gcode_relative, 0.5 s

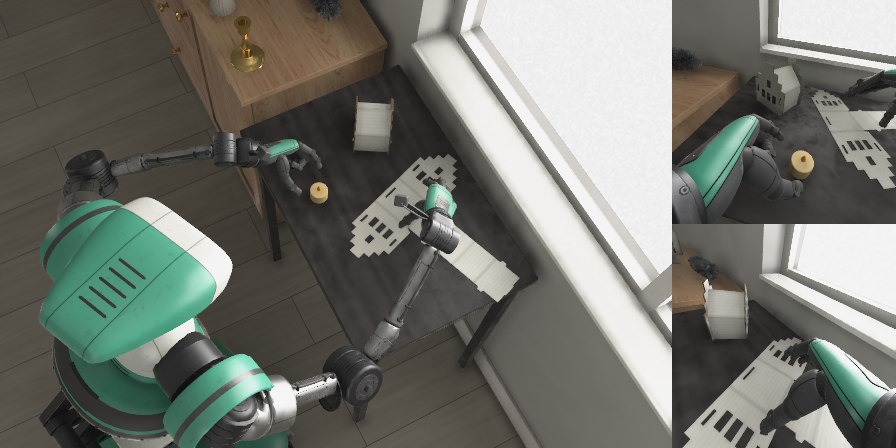R 704 -82 866, -7 45 -89, 95 30 8, 96, tips 15 -12 123, 21 106 124, 4 106 125, -13 107 122, -28 104 102. L 564 134 854, 18 -65 -74, -96 -27 0, 46, tips 15 -5 124, 15 -88 126, 6 -43 74, -10 -40 66, -22 -39 59. Base. Camera 37 -542 2450, 28 31 -91, 76 -65 2

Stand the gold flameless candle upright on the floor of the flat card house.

T1 G91 G1 X5.9 Y6.4 Z-48.2
T2 G91 G1 X7.4 Y-30.7 Z-34.7 A0.0 B0.0 C0.0 S35.8
T2 M100 (thumb) -0.1 -7.8 0.0
T2 M100 (index) -0.3 6.8 -0.1
